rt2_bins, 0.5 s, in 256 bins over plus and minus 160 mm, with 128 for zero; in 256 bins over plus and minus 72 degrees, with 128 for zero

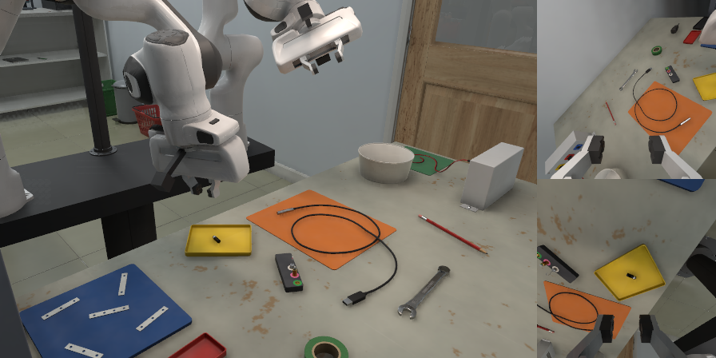R 621 -53 132, 7 15 -99, -92 -37 -12, 26. L 592 276 332, 81 -27 -53, -54 -71 -45, 46. Camera 1263 -412 499, -71 56 -43, 62 79 2

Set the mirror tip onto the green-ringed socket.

0 130 143 93 111 127 203 171 128 128 128 114 147 141 108
